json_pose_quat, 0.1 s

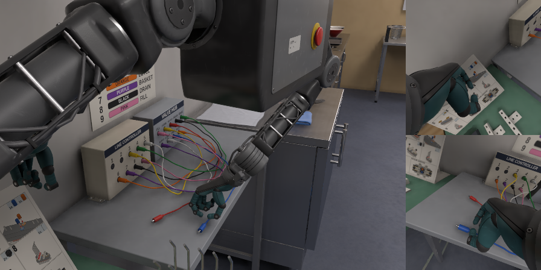R 194 -132 23, -4 30 -95, 99 13 0, 4, tips 18 33 107, 18 61 108, 7 44 74, -10 40 67. L 334 258 266, -21 0 -98, -98 1 21, 8, tips 17 -30 107, 18 -64 108, 6 -44 74, -10 -40 66. Base. Camera -306 647 672, 50 -77 -39, -84 -55 0
{"right": {"position": [0.194, -0.132, 0.023], "rotation": [0.116, -0.650, -0.744, -0.100], "gripper": 0.004, "thumb": [0.018, 0.033, 0.107], "index": [0.018, 0.061, 0.108], "middle": [0.007, 0.044, 0.074], "ring": [-0.010, 0.040, 0.067]}, "left": {"position": [0.334, 0.258, 0.266], "rotation": [0.077, 0.701, -0.705, -0.074], "gripper": 0.008, "thumb": [0.017, -0.030, 0.107], "index": [0.018, -0.064, 0.108], "middle": [0.006, -0.044, 0.074], "ring": [-0.010, -0.040, 0.066]}, "base": [0.000, 0.000, 0.000]}

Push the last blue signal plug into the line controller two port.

{"right": {"position": [0.193, -0.129, 0.003], "rotation": [0.115, -0.657, -0.738, -0.101], "gripper": 0.005, "thumb": [0.018, 0.032, 0.106]}, "left": {"gripper": 0.009, "thumb": [0.017, -0.029, 0.107], "index": [0.017, -0.064, 0.108]}}
